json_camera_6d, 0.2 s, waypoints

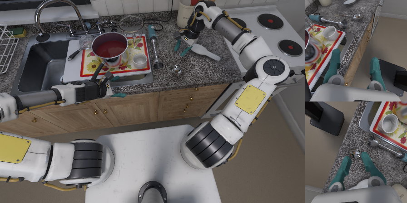R 133 -246 704, -32 49 81, -72 -68 13, 24. L -150 -67 667, 62 -18 76, 36 93 -7, 72. Camera 733, 0 -45 -89
{"right": {"position": [0.133, -0.246, 0.704], "rotation": [-0.618, 0.542, -0.569, -0.718, -0.684, 0.129], "gripper": 0.024}, "left": {"position": [-0.150, -0.067, 0.667], "rotation": [0.696, -0.321, -0.642, 0.361, 0.930, -0.073], "gripper": 0.072}}

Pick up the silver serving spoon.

{"right": {"position": [0.134, -0.257, 0.725], "rotation": [-0.509, 0.651, -0.563, -0.825, -0.557, 0.101], "gripper": 0.024}, "left": {"position": [-0.150, -0.068, 0.667], "rotation": [0.696, -0.320, -0.643, 0.361, 0.930, -0.073], "gripper": 0.072}}
